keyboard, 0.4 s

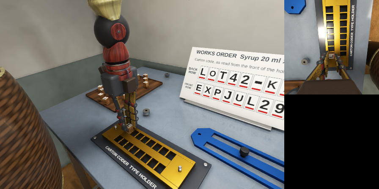R -75 318 390, 0 100 0, -68 0 -73, 19. Base. Camera 370, -4 49 87, 100 9 0

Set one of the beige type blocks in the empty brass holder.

> d1 r1 z11
